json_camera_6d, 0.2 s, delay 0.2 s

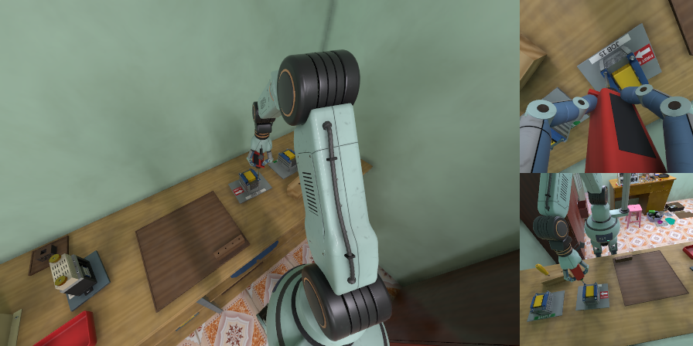R -1 -54 803, -6 64 76, -86 -43 29, 35, tips 0 -19 144, 28 11 145, -24 15 145. Base. Camera 768, 0 -68 -73
{"arm": {"position": [-0.001, -0.054, 0.803], "rotation": [-0.514, 0.636, -0.575, -0.855, -0.428, 0.292], "gripper": 0.035, "thumb": [0.000, -0.019, 0.144], "index": [0.028, 0.011, 0.145], "middle": [-0.024, 0.015, 0.145]}, "base": [0.000, 0.000, 0.000]}

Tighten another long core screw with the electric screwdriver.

{"arm": {"position": [-0.001, -0.068, 0.788], "rotation": [-0.448, 0.654, -0.609, -0.892, -0.376, 0.252], "gripper": 0.020, "thumb": [0.000, 0.000, 0.133], "index": [-0.005, -0.007, 0.126], "middle": [0.009, -0.001, 0.125]}, "base": [0.000, 0.000, 0.000]}
